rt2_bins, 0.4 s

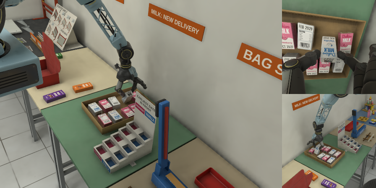R 775 206 97, 13 -1 -99, 99 -8 13, 43, tips 0 -34 175, 30 113 167, 0 32 178, -30 108 170. Camera -39 -698 925, 59 57 -57, 73 -67 8

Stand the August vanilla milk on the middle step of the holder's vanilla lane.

0 128 128 158 128 128 128 208 128 128 128 128 127 128 128 128 128 128 126 129
